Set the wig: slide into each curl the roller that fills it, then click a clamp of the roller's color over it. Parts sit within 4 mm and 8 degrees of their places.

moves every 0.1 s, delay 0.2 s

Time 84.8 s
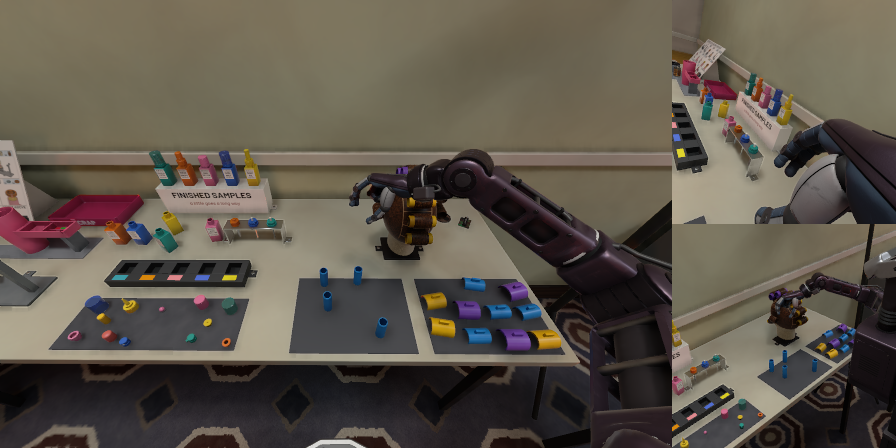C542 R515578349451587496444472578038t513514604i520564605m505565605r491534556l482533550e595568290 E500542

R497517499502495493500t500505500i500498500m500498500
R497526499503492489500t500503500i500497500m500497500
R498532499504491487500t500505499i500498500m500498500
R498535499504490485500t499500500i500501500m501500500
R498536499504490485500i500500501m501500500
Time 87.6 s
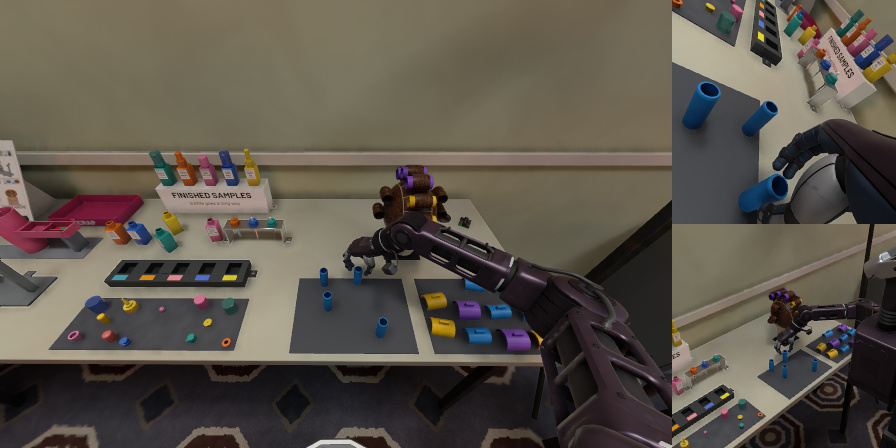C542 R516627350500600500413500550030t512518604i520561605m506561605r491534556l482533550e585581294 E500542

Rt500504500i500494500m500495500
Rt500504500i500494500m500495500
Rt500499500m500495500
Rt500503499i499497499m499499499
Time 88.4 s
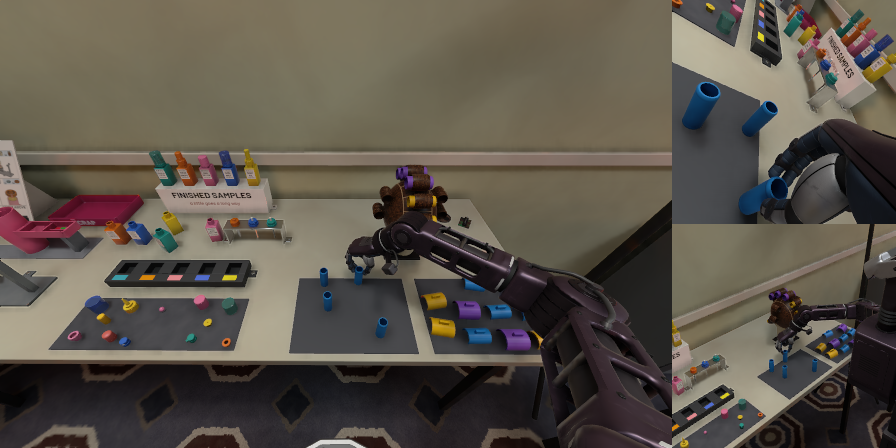C542 R516627350500600500413500550016t512523604i520551606m505553605r491534555l482533550e585581294 E500542

R499484500t502514496i498491497l501500498
R499477500503498498500r500500498
R501474499507494494500r500500498l500500498
R502476498511491491500
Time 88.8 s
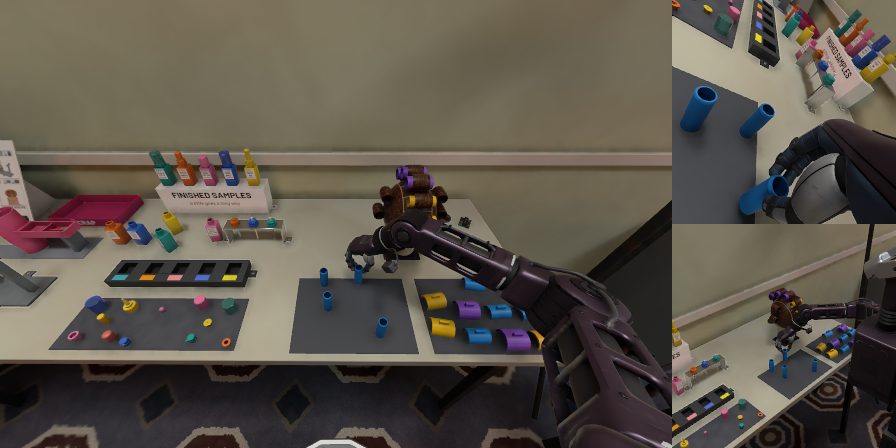C542 R516625350500600500414500551015t512525604i520552605m505553605r492533552l483533547e585580294 E500542

R503479499512489490500r500500498l500500498
R503484499513489490500
R504487499513489489500
R504488499513489489500r500501499l500501499
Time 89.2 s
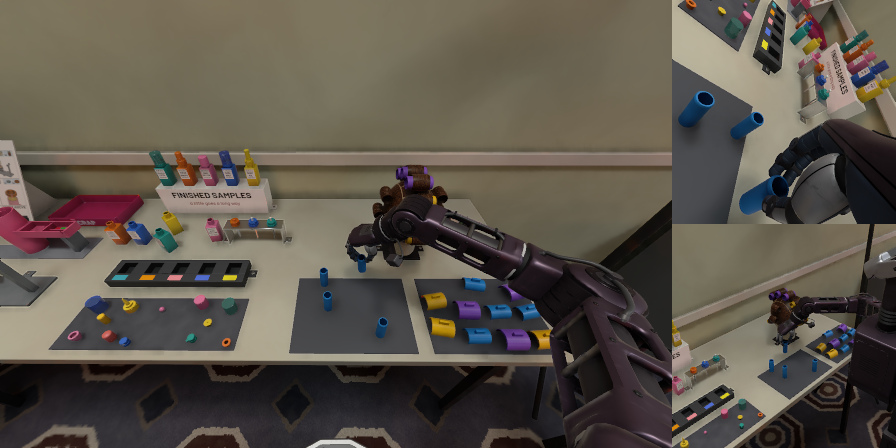C542 R518614351511598516408504539015t512525604i520551605m505552605r492533550l482533545e587574295 E500542

R503489499513489490500
R503489498513489490500
R504490498513489489500
R504491499513489489500t501514496r500501499l500501499
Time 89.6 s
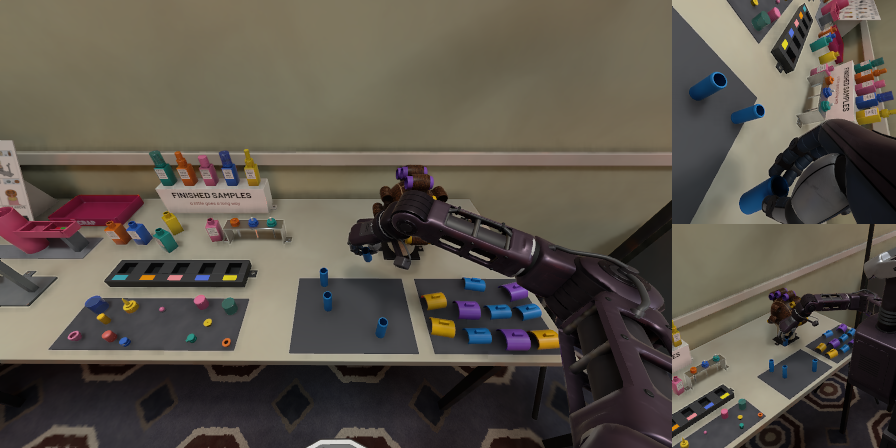C542 R519610351520592534404511527015t512525604i520551605m505552605r492534548l482534544e588571295 E500542

R504491499513489489500
R504490499513489489500
R504491499513489490500
R504491499513489490500t502514496r500501499
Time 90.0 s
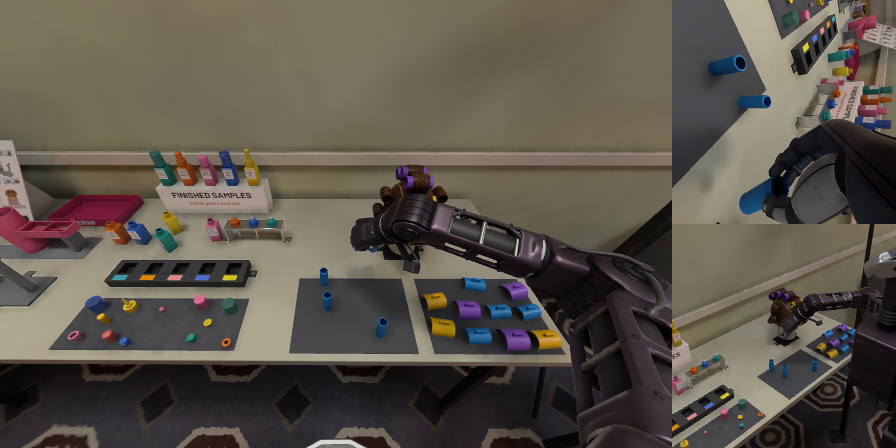C542 R522606351526580554404522515015t512525604i520551605m505553605r492535548l482535543e590569294 E500542

R505491499513489489500
R504491499513490489500
R504492499513490489500e507494495
R505492499513489489500e509494493
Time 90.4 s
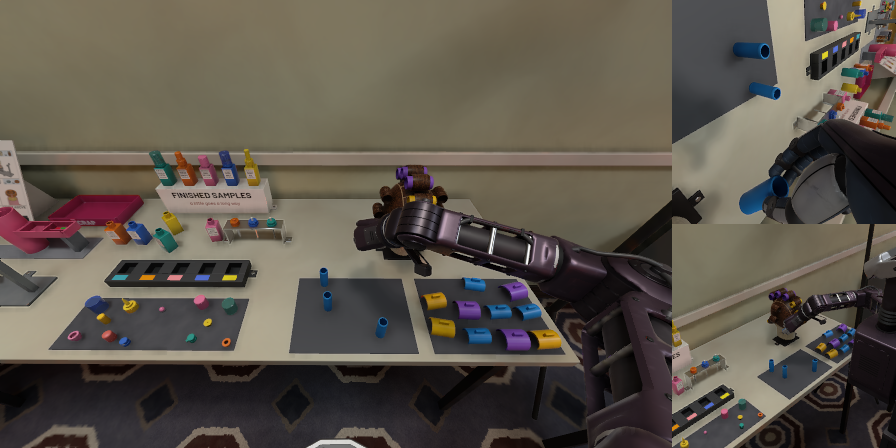C542 R524601352527563572406534505015t512525604i520551605m505553605r492536547l482535543e593567292 E500542

R505492499513489490500e509496492
R506493500513490489500
R506493501513490489500
R506493501513490489500
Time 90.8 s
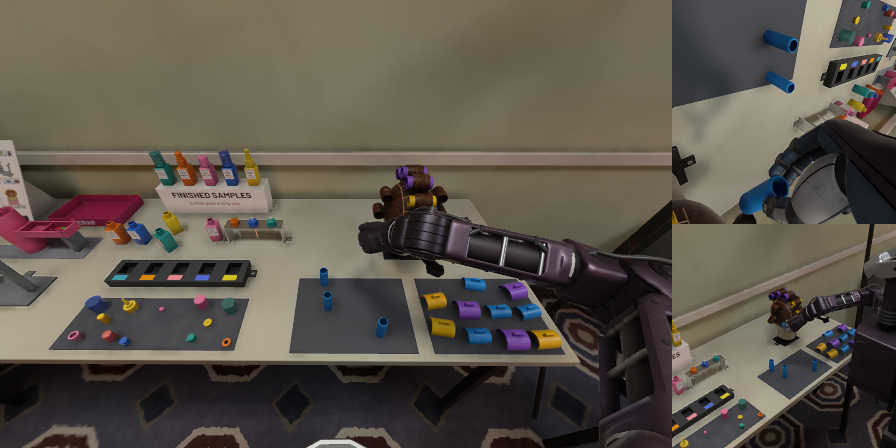C542 R526597352523544587412548499015t512525604i520551605m505553605r492536547l482535542e596565290 E500542

R507494501513489489500
R508495502513490489500
R509494503513490489500
R510495506513490489500
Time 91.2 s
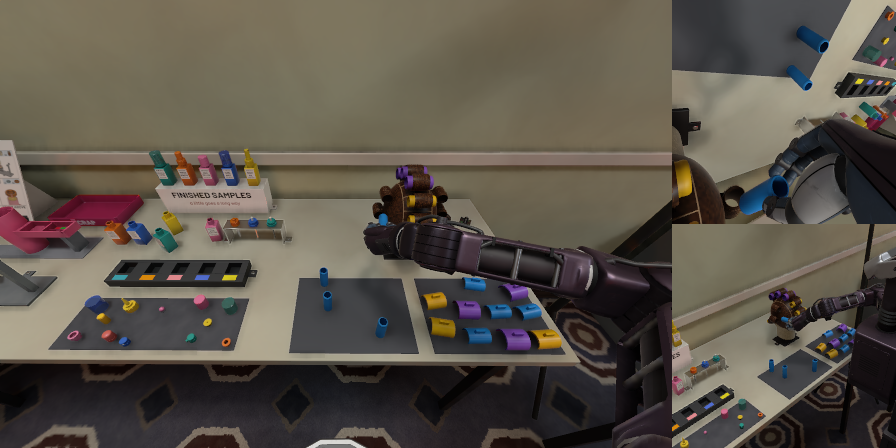C542 R529594353515524596422562497015t512525604i520551605m505553605r492536547l482535542e599564286 E500542

R510496508513491489500
R508498510509493492500
R503499510504497496500
R500498508502499499500
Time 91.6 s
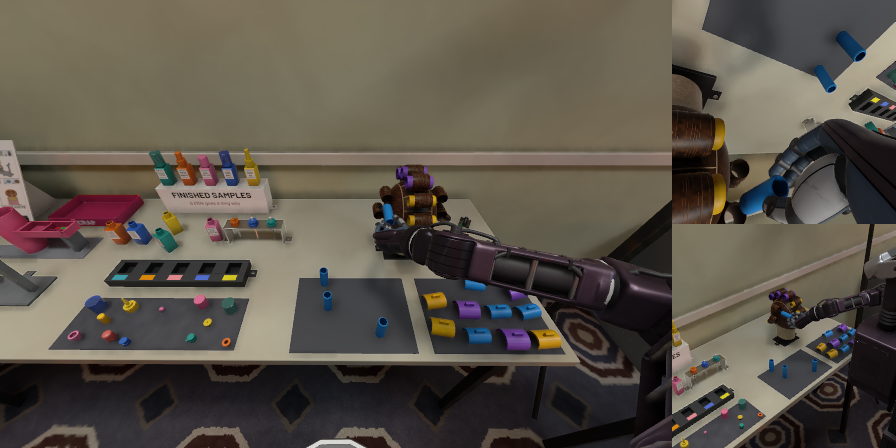C542 R533591356502502600434575500015t512525604i520551605m505553605r492536547l482535542e603564281 E500542

hold
hold
hold
R499500500
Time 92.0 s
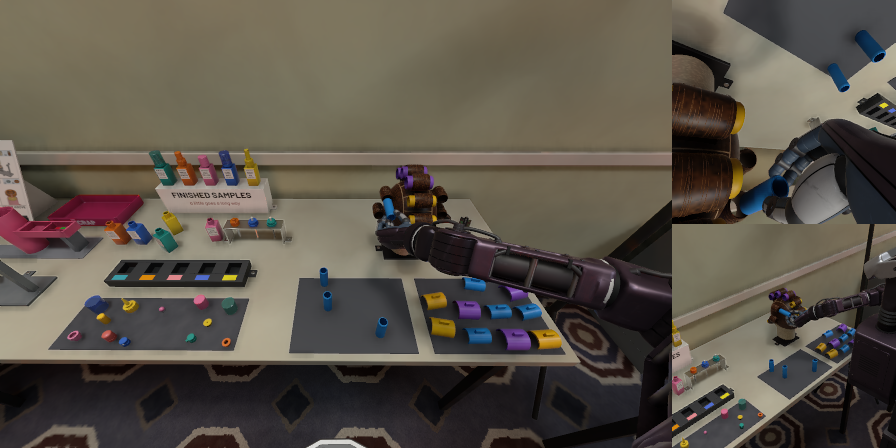C542 R534591359500500600435576500015t512525604i520551605m505553605r492536547l482535542e603564282 E500542

hold
R499500502498501499500
R500499505497501499500
R500499509
R499499512499500500500
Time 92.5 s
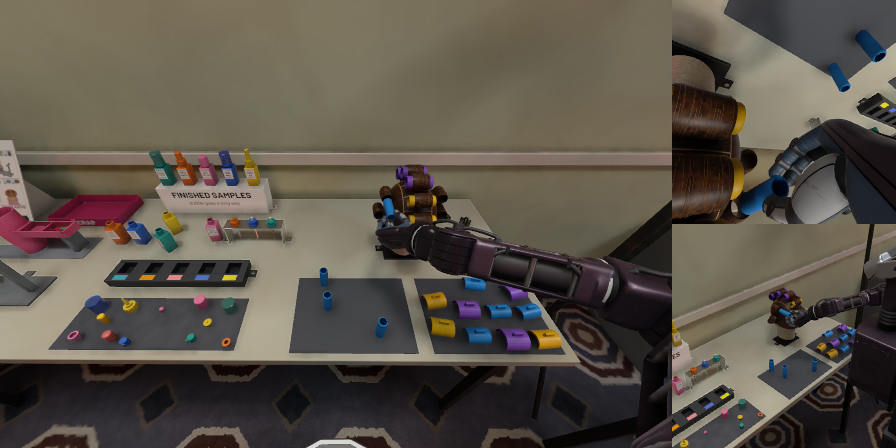C542 R534591360501501600436576500015t512525604i520551605m505553605r492536547l482535542e602564282 E500542

R499500516
R499500520
R499500522
R499499521t503514496
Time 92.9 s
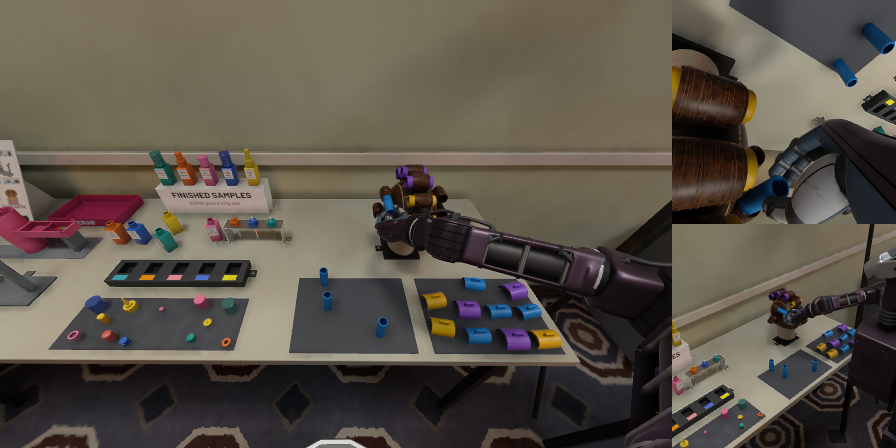C542 R534591366501503600436577499015t512525604i520551605m505553605r492536547l482535542e600562286 E500542

R499499517
R499499512
R499499505
R499499502
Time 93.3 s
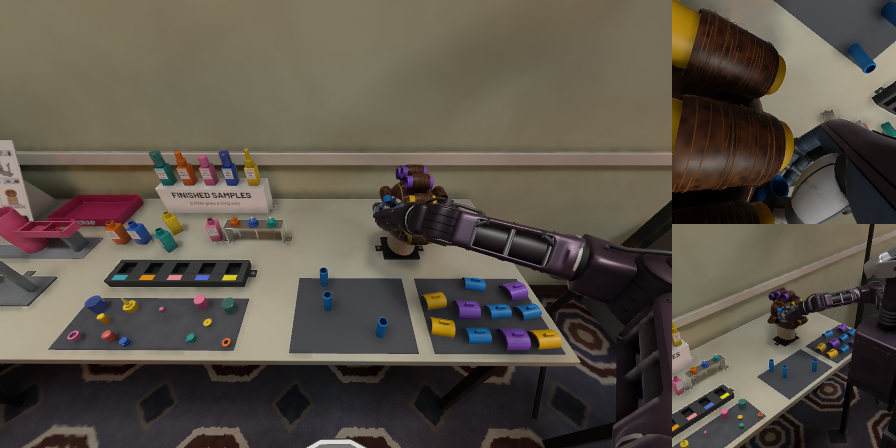C542 R534591374501503600436577499015t512525604i520551605m505552605r492536547l482535542e597562289 E500542

hold
hold
Rt501511497i499493498m500497499
Rt500504499i500498499m500499499
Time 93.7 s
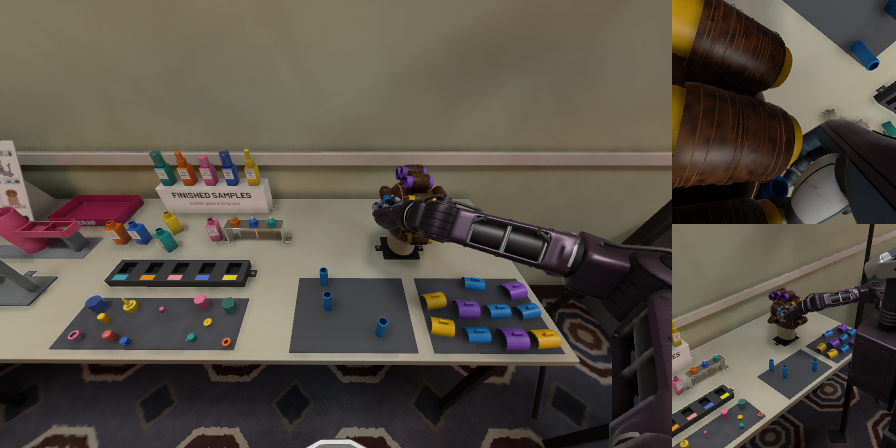C542 R534591375501503600436577498015t513524604i520551605m505552604r492536547l482535542e596562290 E500542

Rt500499500i500501500m500501500
Rt500497500i500503500m500503500
Rt500496500i500505500m500505501
hold
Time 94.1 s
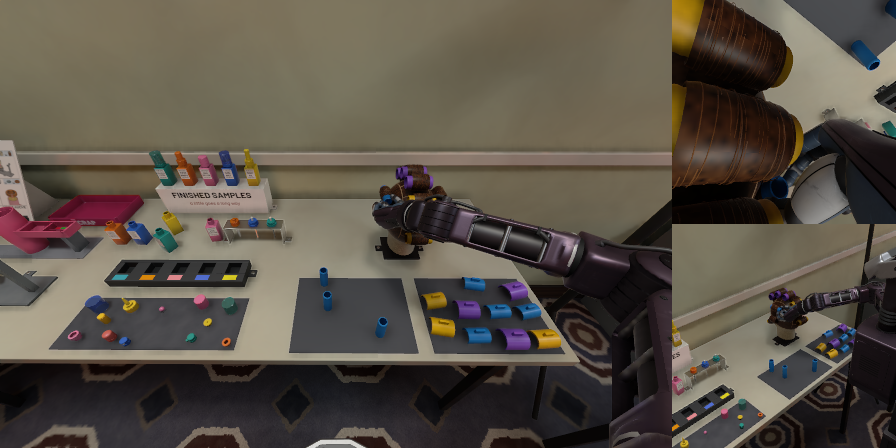C542 R534591375501503600436577498018t513522604i520553605m505552603r492536547l482535542e596562290 E500542

Rt500498500
Rt501500500m500505502
R499499499t500501500m500506502
R499500491499501500500m500506502
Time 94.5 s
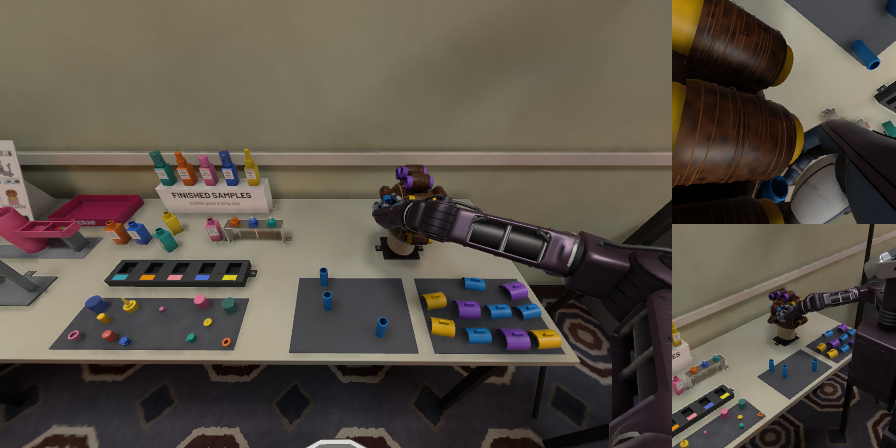C542 R534591375501503600436577498023t513519604i520557605m505554603r492536547l482535542e596562290 E500542

R497501483497501501500i500502500m500502501r500500501l500499502
R491503480492503504500r500499503
R485505482487506507500r500498506l501499505
R482507486484508508500l500500503
